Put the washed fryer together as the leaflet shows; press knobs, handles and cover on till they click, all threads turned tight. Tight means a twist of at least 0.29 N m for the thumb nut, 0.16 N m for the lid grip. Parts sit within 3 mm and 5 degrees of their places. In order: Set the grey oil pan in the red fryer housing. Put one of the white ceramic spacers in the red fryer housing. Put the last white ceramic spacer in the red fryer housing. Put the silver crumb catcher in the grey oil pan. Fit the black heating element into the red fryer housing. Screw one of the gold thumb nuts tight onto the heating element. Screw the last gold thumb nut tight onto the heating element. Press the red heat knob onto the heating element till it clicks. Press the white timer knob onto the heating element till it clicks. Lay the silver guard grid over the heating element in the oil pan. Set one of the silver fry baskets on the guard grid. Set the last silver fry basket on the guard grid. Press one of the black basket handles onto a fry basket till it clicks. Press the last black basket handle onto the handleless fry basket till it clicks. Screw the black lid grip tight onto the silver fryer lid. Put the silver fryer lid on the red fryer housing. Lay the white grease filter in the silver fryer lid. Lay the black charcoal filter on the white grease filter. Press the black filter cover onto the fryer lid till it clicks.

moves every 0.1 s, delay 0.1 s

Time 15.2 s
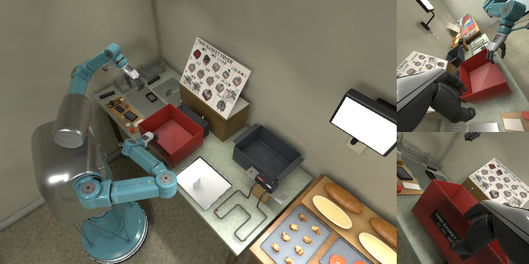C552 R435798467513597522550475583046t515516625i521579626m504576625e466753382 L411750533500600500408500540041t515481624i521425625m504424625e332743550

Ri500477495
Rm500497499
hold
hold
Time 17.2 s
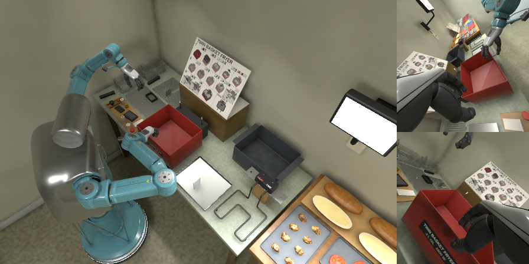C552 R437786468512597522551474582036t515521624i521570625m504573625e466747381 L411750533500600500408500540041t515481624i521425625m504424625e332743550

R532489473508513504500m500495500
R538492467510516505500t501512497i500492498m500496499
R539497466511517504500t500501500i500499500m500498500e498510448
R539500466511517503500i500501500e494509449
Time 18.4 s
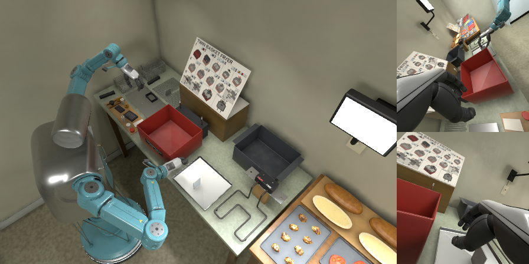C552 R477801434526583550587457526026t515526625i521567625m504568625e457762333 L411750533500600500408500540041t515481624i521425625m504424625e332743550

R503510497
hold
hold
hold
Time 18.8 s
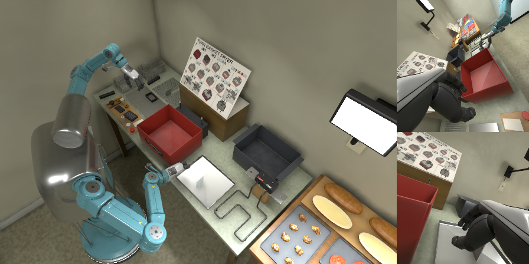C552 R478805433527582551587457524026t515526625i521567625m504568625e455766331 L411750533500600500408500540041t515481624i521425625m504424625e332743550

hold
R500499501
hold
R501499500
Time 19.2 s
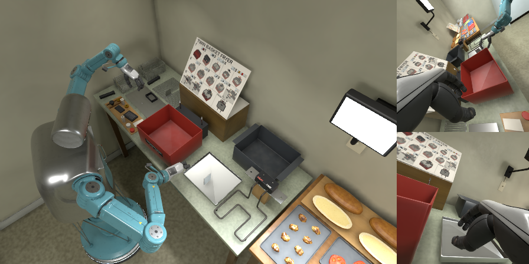C552 R478805433527582551587457524026t515526625i521567625m504568625e455766331 L411750533500600500408500540041t515481624i521425625m504424625e332743550

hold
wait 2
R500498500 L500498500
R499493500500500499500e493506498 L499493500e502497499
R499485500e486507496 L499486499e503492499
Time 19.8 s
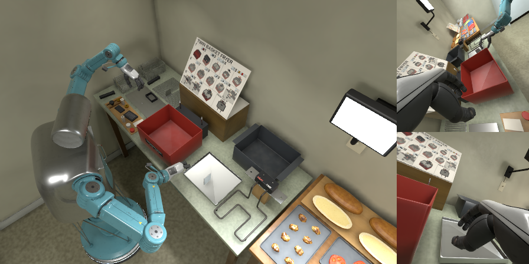C552 R479804433527582551587457524026t515526625i521567625m504568625e455766331 L411749533500600500408500540041t515481624i521425625m504424625e332743550

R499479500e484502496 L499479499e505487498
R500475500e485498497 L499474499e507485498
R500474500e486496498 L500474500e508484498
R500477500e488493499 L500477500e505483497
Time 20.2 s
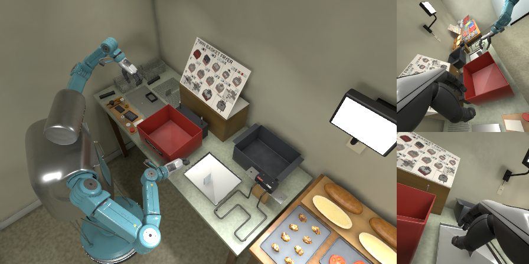C552 R478795433527582550587456524026t515526625i521567625m504568625e450767330 L410740532500600500408500540041t515481624i521425625m504424625e334738550

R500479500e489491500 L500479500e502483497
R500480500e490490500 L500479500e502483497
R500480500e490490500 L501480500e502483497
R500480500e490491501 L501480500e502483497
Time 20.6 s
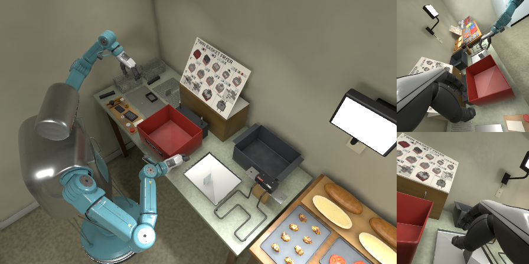C552 R478785433527582550587456524026t515526625i521567625m504568625e445763329 L410730532500600500408500540041t515481624i521425625m504424625e336730548

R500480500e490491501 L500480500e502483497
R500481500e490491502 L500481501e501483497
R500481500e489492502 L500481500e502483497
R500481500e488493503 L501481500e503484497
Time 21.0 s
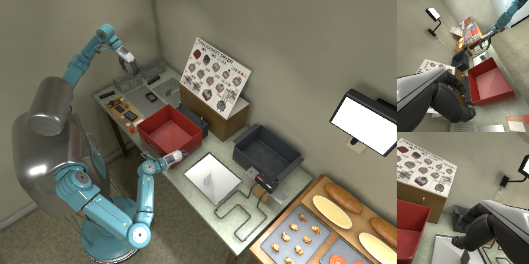C552 R478777433528582550587456524026t515526625i521567625m504568625e441759330 L410722533500600500408500540041t515481624i521425625m504424625e337723547

R501481500e487495504 L501481500e503484497
R501484500e485497505 L501484501e502485497
R500489500e483502506 L501489500e501490497
R500496500e485508506 L501496500e501497498
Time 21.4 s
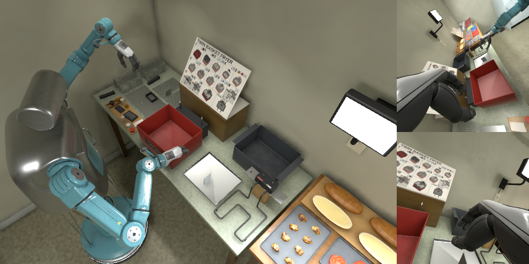C552 R479770433527582551587456524026t515526625i521567625m504568625e435757331 L411715533500600500408500540041t515481624i521425625m504424625e339716546

L500500500
hold
hold
hold
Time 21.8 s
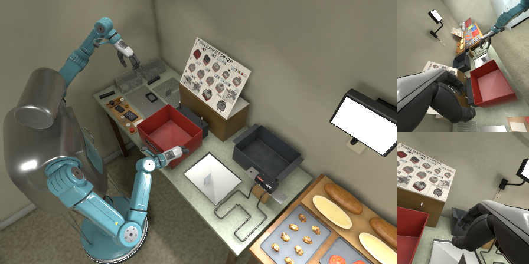C552 R479769433527582550587456524026t515526625i521567625m504568625e431759333 L411714533500600500408500540041t515481624i521425625m504424625e339715546

hold
B503496502
B507489504
B511481507
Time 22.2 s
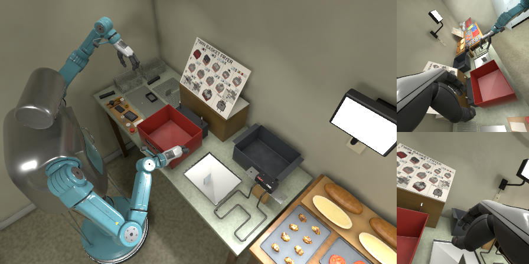C552 R479769433527582551586456524026t515526625i521567625m504568625e432759332 L411714533501600500408500540041t515481624i521425625m504424625e339715545

B515473509
B519467512
B522461514
B526456516
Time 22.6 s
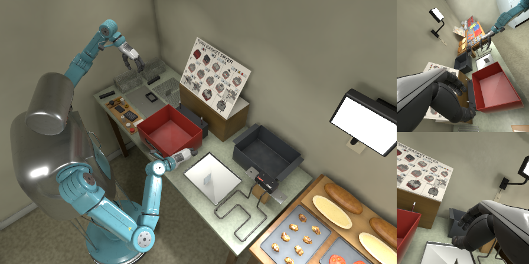C552 R491769429526582551586456527026t515526625i521567625m504568625e445759328 L419714526500600500407500537041t515481624i521425625m504424625e346715538

B529451518
B531447520
B533444520
B534442521
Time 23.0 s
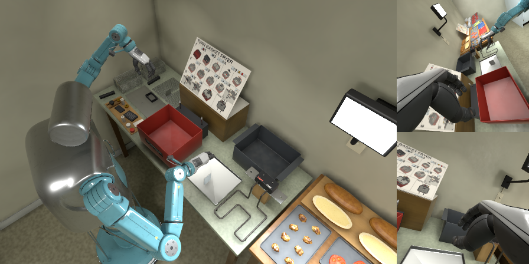C552 R511769423523582553584456532026t515526625i521567625m504568625e470759320 L435714516500600500405500532041t515481624i521425625m504424625e360715525

B535441522
B535441522
B535441522
B534443521
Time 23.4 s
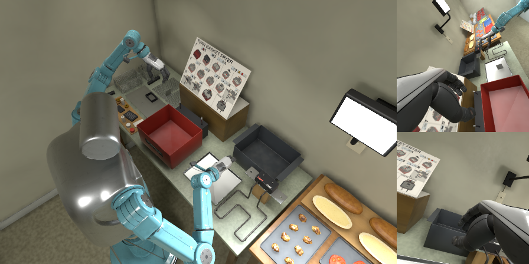C552 R536769418519582554582456537026t515526625i521567625m504568625e501759312 L453714506500600500403500525041t515481624i521425625m504424625e378715509

B533445520
B531448519
B528452518
B525457516
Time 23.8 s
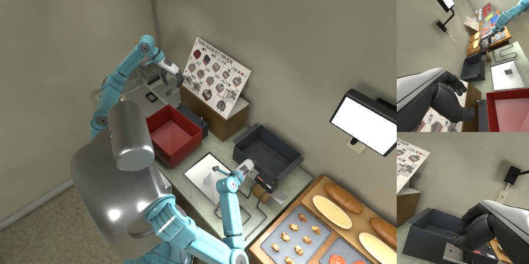C552 R559769415516582555579456542026t515526625i521567625m504568625e531759307 L471714497500600500402500519041t515481624i521425625m504424625e396715496

B522462513
B518469511
B514476509
B510482507
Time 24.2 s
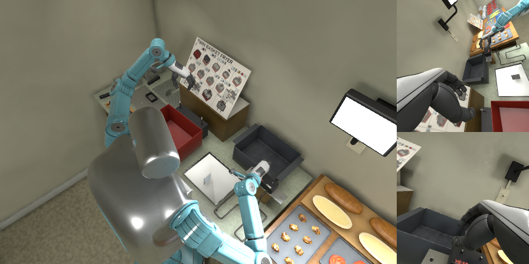C552 R574769413513582556578456545026t515526625i521567625m504568625e552759304 L483714492500600500401500515041t515481624i521425625m504424625e409715487

B506489504
hold
hold
hold
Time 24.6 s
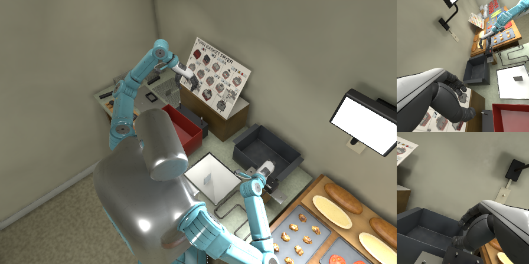C552 R578769413513582556577456546026t515526625i521567625m504568625e558759303 L486714491500600500401500515041t515481624i521425625m504424625e413715484

hold
hold
L508503498501498499500t500497500i500503500m500504500
L516508497501496497500t500491500i500509500m500509500
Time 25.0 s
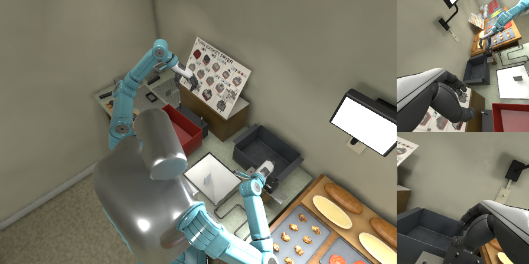C552 R577769413513582556577456546026t515526625i521567625m504568625e558759303 L486714491500600500401500514041t515481624i521425625m504424625e412715484

L529515495502493495500t500495500i500503500m500502500
L539521493503491494500t501478495i500514497m500506498
L544526492504490493500t500499500i500503500m500504500
L544530492504490493500t500500501i500502501
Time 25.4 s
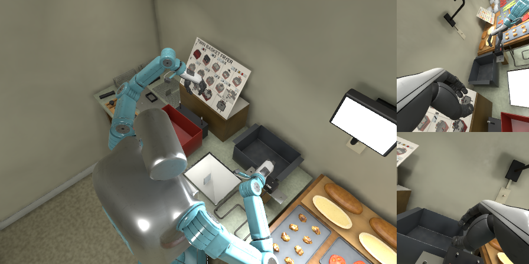C552 R577769413513582556577456546026t515526625i521567625m504568625e558759303 L499721489507600504400507504019t516467622i521436624m504431624e416719484

L542532492504490493500t500501500i500500501m500500501
L542533492505491493500t502478492i499515495m500506497
L542533492505491494500t500501501i500499500m500501500
L542534492505491494500i500496501
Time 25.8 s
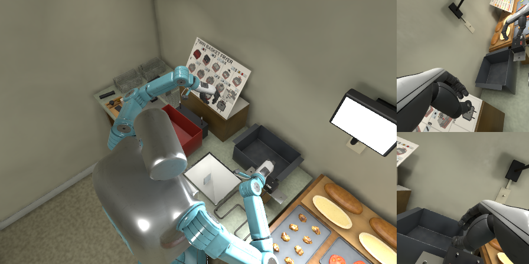C552 R577769413513582556577456546026t515526625i521567625m504568625e558759304 L518735485515598512402516490005t516459620i521443623m504436624e424727483

L541535492505490494500
L540536492505490494500
L539537493506491494500
L539539493506491495500
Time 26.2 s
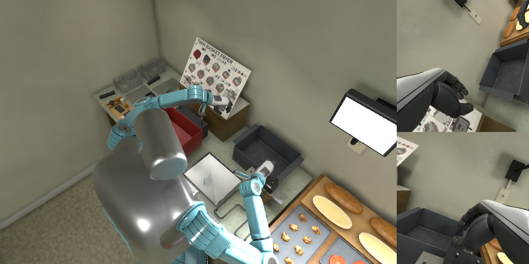C552 R577769413513582556577456546026t515526625i521567625m504568625e558759304 L535750482521595521406525478021t515471625i521435625m504435625e435737479

L538539493505491495500
L538539493505491495500
L537540493506491496500
L538540493506492496500
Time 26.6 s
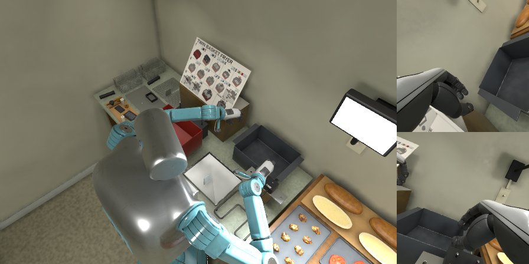C552 R577769413513582556577456546026t515526625i521567625m504568625e558759304 L551766480524592531411534469021t515471625i521435625m504435625e447747471

L538540493506492496500
L536542494506491496500e533512468
L532544494505492497500
L527542496504494498500
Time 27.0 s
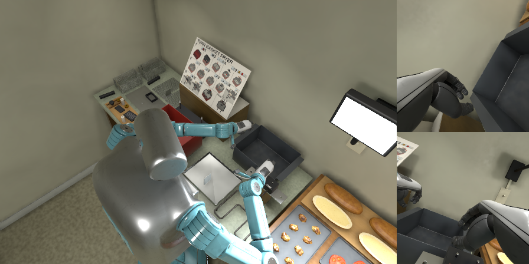C552 R577769413513582556577456546026t515526625i521567625m504568625e558759304 L567783477525588541417541461021t515471625i521435625m504435625e461754458

L516528498503496499500
L505511500
hold
hold
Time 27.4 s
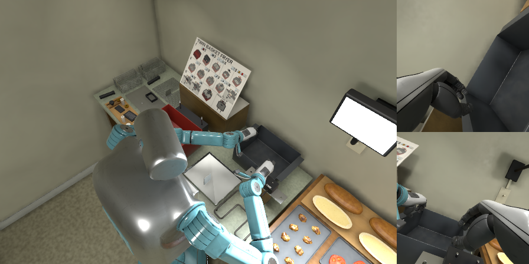C552 R577769413513582556577456546026t515526625i521567625m504568625e558759304 L573792476524586545420544459021t515471625i521435625m504435625e469756449

hold
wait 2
L499500501
hold
hold
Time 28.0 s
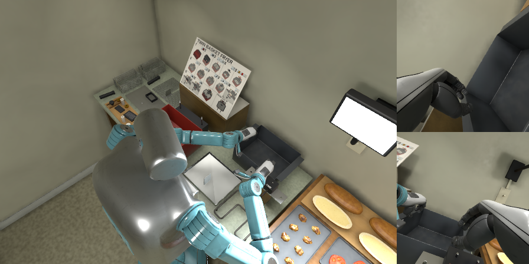C552 R577769413513582556577456546026t515526625i521567625m504568625e558759303 L573792476524586545420544459021t515471625i521435625m504435625e468756449

hold
L500505500
L500511500
L500519500
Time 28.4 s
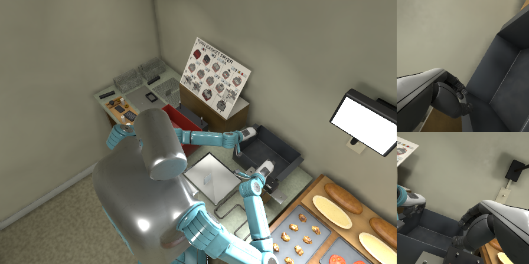C552 R577769413513582556577456546026t515526625i521567625m504568625e558759303 L572793476523586545420543459021t515471625i521435625m504435625e468756449

L499525500500501499500
L497525502
L494519505
L492510508
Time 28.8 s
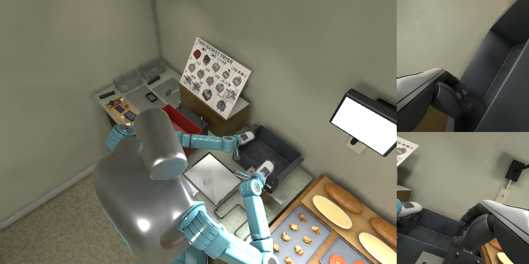C552 R577769413513582556577456546026t515526625i521567625m504568625e558759303 L572803477525586545420544460021t515471625i521435625m504435625e468758446

L490504511
L488500514
L486500518
L485501518
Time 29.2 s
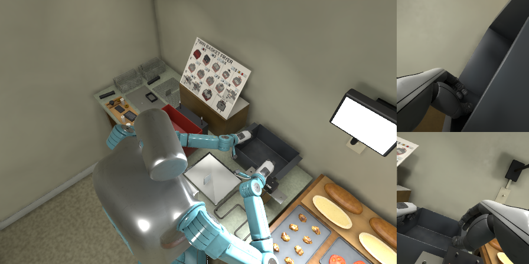C552 R577769413513582556577456546026t515526625i521567625m504568625e558759303 L568804481525586545420544460021t516471625i521435625m505434625e465760448

L485500517e486499514
L485500517m499501500
L484500518
L484501518
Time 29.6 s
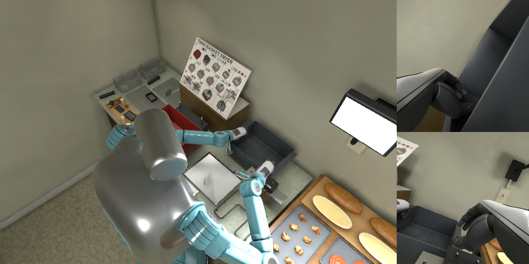C552 R577769413513582556577456546026t515526625i521567625m504568625e558759303 L562804487525586545420544460022t516471625i521435625m504434626e459760453

L486501517
L491500511
hold
L498500503
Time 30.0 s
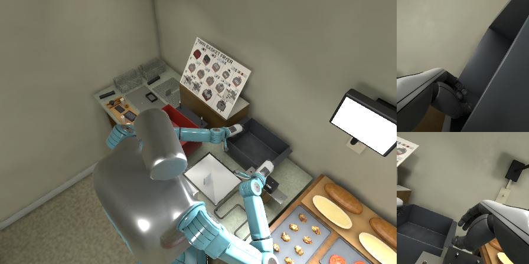C552 R577769413513582556577456546026t515526625i521567625m504568625e558759303 L558804492525586545420544460022t516472625i521435625m504434626e455760456

Lm499501499
hold
L499500501
Lm500501500
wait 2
L502498498t500502500i500498500m501499500
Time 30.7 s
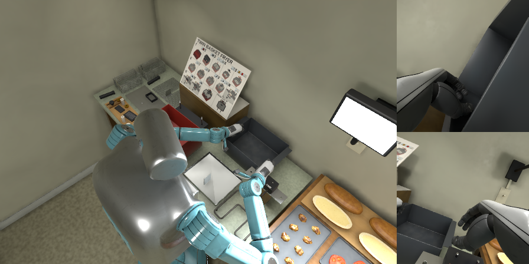C552 R577769413513582556577456546026t515526625i521567625m504568625e558759304 L558804493525586545420544460021t516472625i521435625m503435625e454760457

L504494496m501498500
L505487495i500498500
L504480496
L502474498m500499500
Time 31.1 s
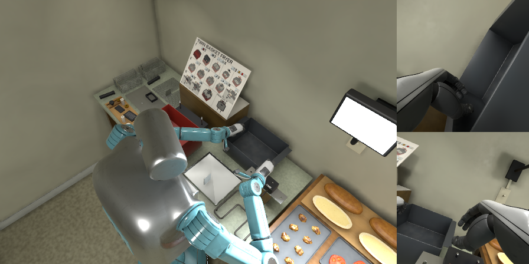C552 R577769413513582556577456546026t515526625i521567625m504568625e558759304 L559802491525586545420544460025t515473625i521433625m504434625e455759457

R500500501 L500472498
R499502507 L497479496497499498500
R497505515 L492488493494498497500
R495511526 L485492488489497494500e482504506
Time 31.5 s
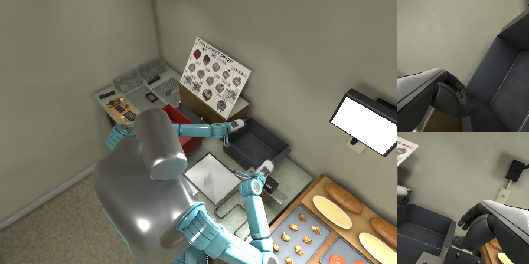C552 R577769414513582556577456546026t515526625i521567625m504568625e558759305 L559791490525586544421544459025t515473625i521433625m504433625e454757459

R493518535 L479492482485496490500e474509504
R492524539 L475494479483495487500e468514499
R492530538500501500500 L474498477483494485500e466518493
R493533535 L474503477483494484500
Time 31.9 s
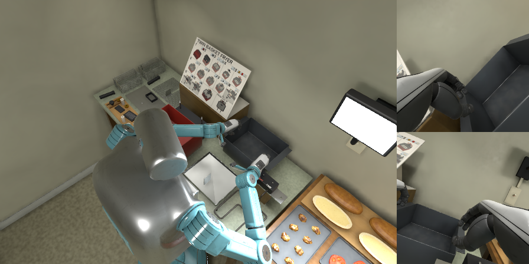C552 R575777428513582556577456546026t515526625i521567625m504568625e554765318 L551788482535589528429545446026t515473625i521433625m504433625e443761461

R494533530 L476505479485495485500
R496522517 L485504487491497491500
R498509505 L495502495
hold
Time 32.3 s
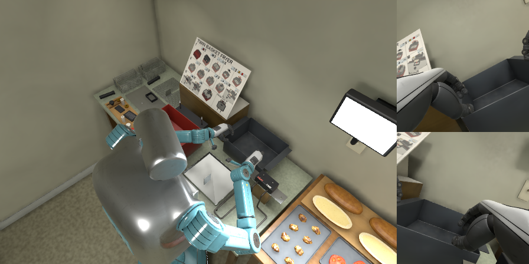C552 R572789440513582556578456546026t515526625i521567625m504568625e548770329 L542789474551585513442545432026t515473625i521433625m504433625e431768456

L501500499500500500500
R500500500 L500501500
R501504500 L500505500
R501511501 L501511500
